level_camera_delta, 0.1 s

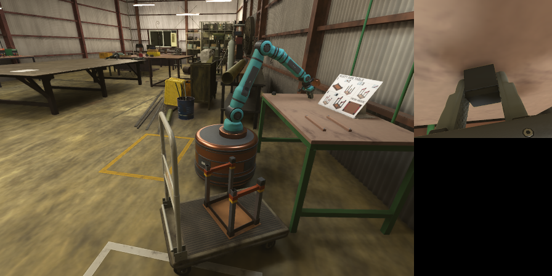R 1044 471 2121, 52 83 19, -34 0 94, 33. Base. Camera 1214, 0 40 91, 100 -1 0

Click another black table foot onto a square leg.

R500467500500500500467 B500500500
